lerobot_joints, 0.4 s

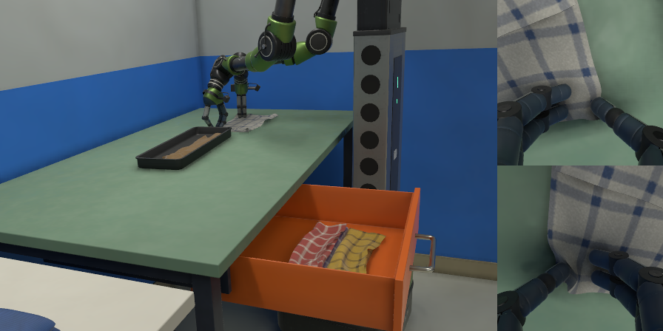R joints -15 9 74 -39 -76 -95, 530 -168 817, 0 2 -100, -47 88 1, 19, tips 0 -19 145, 12 17 147, -12 18 147. L joints -26 13 69 -39 -88 -79, 512 86 817, 1 -2 -100, 32 95 -2, 20, tips 0 19 145, 12 -17 147, -12 -19 146. Torso joints 743. Base. Camera -527 1688 1204, 47 -84 -28, -88 -47 -5
{"right_j1.pos": -15.0, "right_j2.pos": 8.7, "right_j3.pos": 74.5, "right_j4.pos": -39.3, "right_j5.pos": -76.0, "right_j6.pos": -95.2, "right_grip.pos": 15, "right_thumb_x.pos": 0.0, "right_thumb_y.pos": -18.7, "right_thumb_z.pos": 144.9, "right_index_x.pos": 11.5, "right_index_y.pos": 17.2, "right_index_z.pos": 146.6, "right_middle_x.pos": -11.5, "right_middle_y.pos": 17.9, "right_middle_z.pos": 146.8, "left_j1.pos": -25.9, "left_j2.pos": 12.6, "left_j3.pos": 69.3, "left_j4.pos": -38.8, "left_j5.pos": -87.7, "left_j6.pos": -78.8, "left_grip.pos": 16, "left_thumb_x.pos": 0.0, "left_thumb_y.pos": 19.2, "left_thumb_z.pos": 144.8, "left_index_x.pos": 11.5, "left_index_y.pos": -17.2, "left_index_z.pos": 146.6, "left_middle_x.pos": -11.5, "left_middle_y.pos": -18.8, "left_middle_z.pos": 146.3, "t1.pos": 743.1, "forward.pos": 0.0, "left.pos": 0.0, "turn_left.pos": 0.0}

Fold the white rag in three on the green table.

{"right_j1.pos": -15.4, "right_j2.pos": 8.7, "right_j3.pos": 73.9, "right_j4.pos": -39.0, "right_j5.pos": -76.0, "right_j6.pos": -94.8, "right_grip.pos": 4, "right_thumb_x.pos": 0.0, "right_thumb_y.pos": -10.9, "right_thumb_z.pos": 145.3, "right_index_x.pos": 11.5, "right_index_y.pos": 9.5, "right_index_z.pos": 146.7, "right_middle_x.pos": -11.5, "right_middle_y.pos": 9.8, "right_middle_z.pos": 147.0, "left_j1.pos": -26.4, "left_j2.pos": 12.8, "left_j3.pos": 68.6, "left_j4.pos": -38.4, "left_j5.pos": -87.7, "left_j6.pos": -78.3, "left_grip.pos": 7, "left_thumb_x.pos": 0.0, "left_thumb_y.pos": 13.6, "left_thumb_z.pos": 145.9, "left_index_x.pos": 11.5, "left_index_y.pos": -9.9, "left_index_z.pos": 146.7, "left_middle_x.pos": -11.5, "left_middle_y.pos": -11.8, "left_middle_z.pos": 146.4, "t1.pos": 742.6, "forward.pos": -0.2, "left.pos": 0.1, "turn_left.pos": 0.0}
